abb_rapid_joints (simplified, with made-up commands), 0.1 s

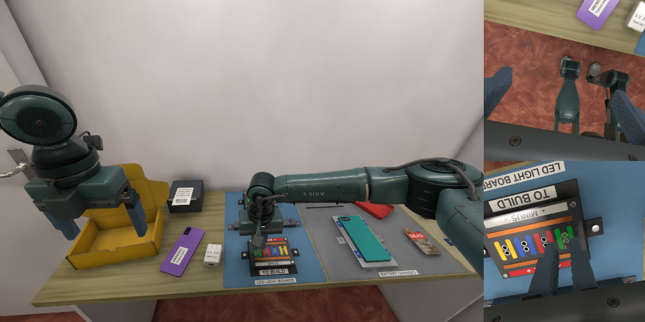R joints 87 24 -104 95 -95 75 71, 451 -71 49, 1 -1 -100, -1 100 -1, 14. L joints -28 134 39 124 124 -72 54, 352 222 258, 0 0 -100, 0 -100 0, 110. Torso joints 387. Base. Camera 119 -5 536, 85 -5 -52, -6 -100 0
T_ROB_R: MoveAbsJ [86.6,24.2,-104.2,94.9,-95.0,74.9,71.3], v10, fine, tool0;
T_ROB_R: g_MoveTo 14.1;
T_ROB_L: MoveAbsJ [-27.8,133.8,38.6,124.3,123.6,-71.6,53.6], v10, fine, tool0;
T_ROB_L: g_MoveTo 110.0;
Set_torso [386.9];
Set_base [0.0,0.0,0.0];

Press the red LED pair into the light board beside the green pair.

T_ROB_R: MoveAbsJ [88.0,24.3,-102.8,91.7,-92.3,76.7,67.4], v150, fine, tool0;
T_ROB_R: g_MoveTo 24.0;
Set_base [-0.1,-0.1,0.0];
